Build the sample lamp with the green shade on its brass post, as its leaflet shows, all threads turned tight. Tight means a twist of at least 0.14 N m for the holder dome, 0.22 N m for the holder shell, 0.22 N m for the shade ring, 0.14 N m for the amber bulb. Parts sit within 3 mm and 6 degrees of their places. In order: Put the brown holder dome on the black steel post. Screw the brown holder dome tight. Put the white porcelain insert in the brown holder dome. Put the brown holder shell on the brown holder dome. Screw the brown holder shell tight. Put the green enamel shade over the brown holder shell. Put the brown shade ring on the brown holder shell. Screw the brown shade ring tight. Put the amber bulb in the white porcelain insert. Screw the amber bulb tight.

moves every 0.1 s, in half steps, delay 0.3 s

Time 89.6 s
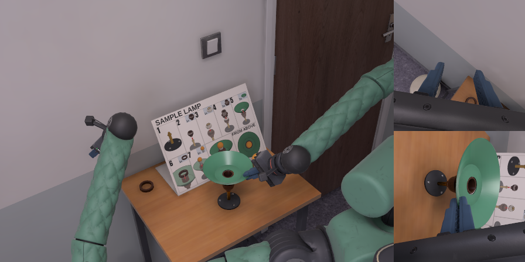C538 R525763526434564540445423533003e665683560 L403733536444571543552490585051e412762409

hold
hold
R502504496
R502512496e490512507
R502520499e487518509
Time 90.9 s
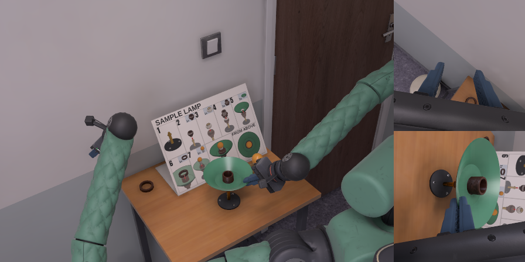C538 R525770526434564540445423533003e662688563 L403733536444571543552490585051e412762409

hold
R502498499500500500517
hold
hold
hold
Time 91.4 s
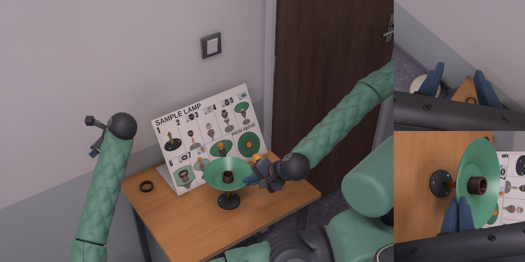C538 R525770526434564540445423533003e662688563 L403733536444571543552490585051e412762409

hold
hold
R512488492 L506498501506488491525
R521478489 L510500505512476482500
R539464486502500499500e532472486 L518502510522460469500
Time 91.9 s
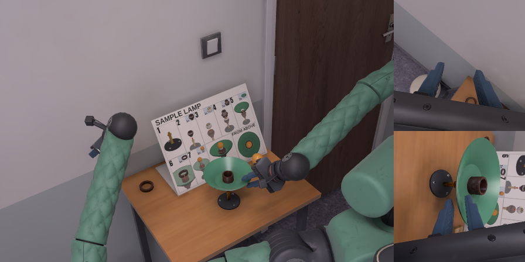C538 R525770526434564540445423533020e662688563 L403733536444571543552490585051e412762409

R557452489502500496500e551456476 L524506515532442458500
R572444503503502493500e572448467 L527510516535430451500
R583440517505504490500e587446462 L531514518535422448500
R590442532507504488500e597448455 L529522519534418449500
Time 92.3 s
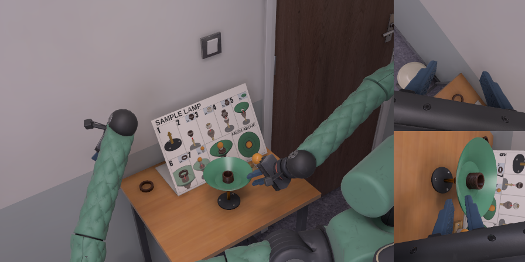C538 R531765524435564540445423533020e667685561 L405734538448575540528472592076e411759411

R593444540508506487500e603452449 L529526519532418450500
R595446543509506485500e602462448 L528532517530416454500
R599448543509506485500e605470445 L526538519527412454500
R602450546509506485500e604478444 L529540519524410456500
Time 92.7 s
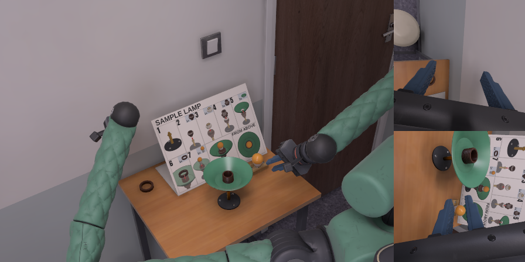C538 R548753529441567544440426531020e686672552 L411739542457584532462451579076e410751415

R602456546509506485500e599490447 L529546519521410460500
R604460546509506485500e596498447 L529552519518408462500
R606464548511506483500e595506448 L529556519515404464500
R609468550510508482500e593514449 L529564519513400465500
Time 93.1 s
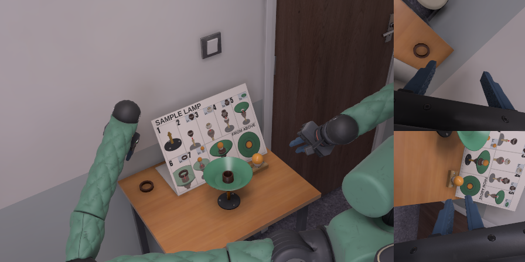C538 R569743539450570551433431529020e710665539 L416748546468592524411462526076e410745419

R612472551510508482500e590522451 L529570519510400467500
R611476549511506483500e585528451 L531574518506400470500
R607482547511506483500e579532456 L532584520505396471500
R599488543509506485500e566532462 L532588520501396473500
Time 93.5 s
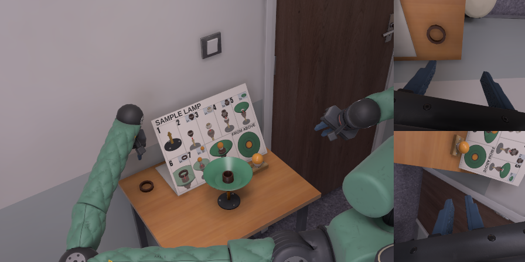C538 R592736549461572558427438528020e733666526 L422761551479597515411487457076e410740422

R574492533507506488500e543524474 L528584517497404478500
R550494522505504492500 L525580517495410482500
R525496510502502496500 L518562512494432487500
L514538507495456492500
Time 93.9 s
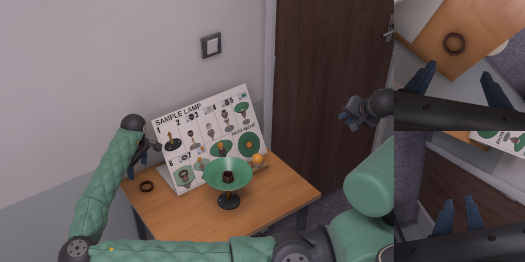C538 R613733559471571564421444526020e752673515 L429780555492600506464503407076e410736427

R503496498 L508518502498476497500
hold
hold
hold
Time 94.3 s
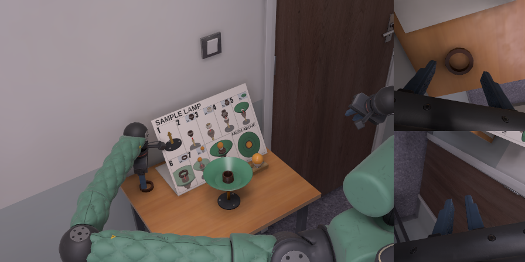C538 R618733562474571566420446527020e756676512 L432793558500600500508500400076e411732433

L503506498
L503516498
L502526499
L502532499
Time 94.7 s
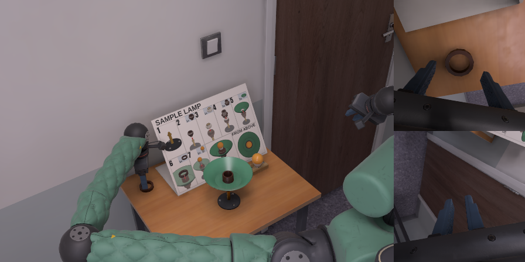C538 R618733561474571566420446527020e757676512 L432793558500600500509500400076e411732434

L503528498
L503518498502500499500
hold
Le500502512
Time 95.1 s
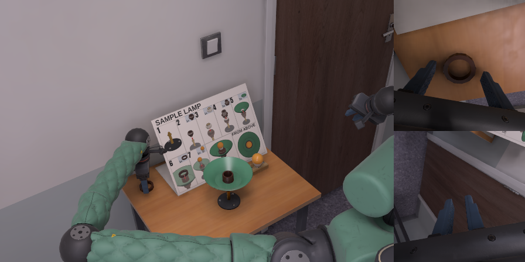C538 R618733562474571566420446527020e756676512 L432800558500600500509500400076e411732434

L502496499
hold
L502496499500500500460
L502496499500500500460
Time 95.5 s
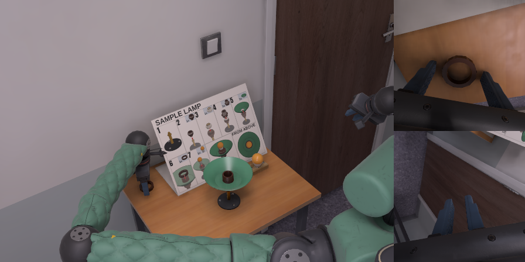C538 R618732562474571566420446527020e756676512 L433801558500600500509500400076e411734434

L501496497500500500460
L502496496500500500490
L503496498500500500490
L502496499500500500490
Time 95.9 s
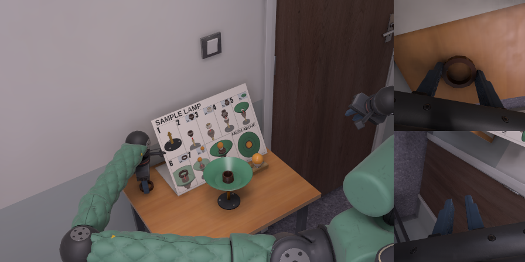C538 R618733562474571566420446527020e756676512 L433802558500600500509500400054e411734434

hold
hold
hold
hold
hold
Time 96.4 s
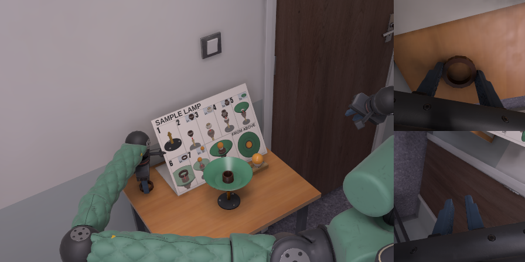C538 R618733562474571566420446527020e756676512 L432802558501600500509500400054e411734434

L502484496
L503470493
L509456480
L516450463
L528454436
L535460415
L539468403
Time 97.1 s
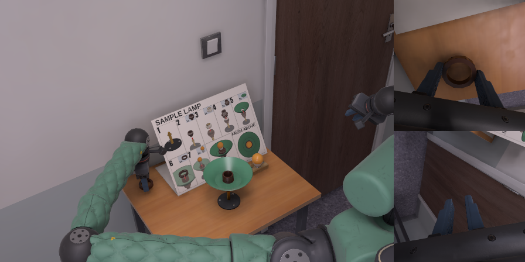C538 R618733562474571566420446527020e756676512 L433797557500600500509500400054e411735432

L544470399
L550464415497498499500
L560452435498496501500
L574436466498492501500
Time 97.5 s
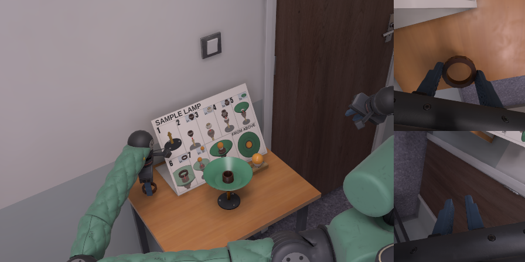C538 R618733561474571566420446527020e756676512 L439788540500600501509501400054e410749418

L586422489497488499500
L597418506499486498500
L606422512499484498500
L610434514500482500500e501390567
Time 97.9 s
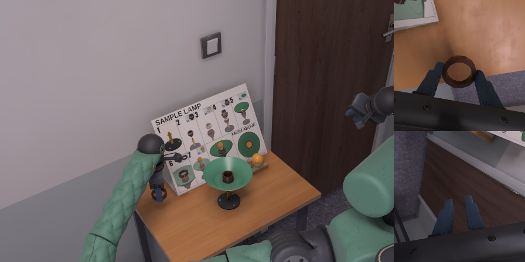C538 R618733562474571566420446527020e757676512 L451779527500600501513501401054e411758412

L616442517500482500500e508384574
L625460519501482497500e515384578
L626474521501480497500e523384583
L622492518499480498500e526396583
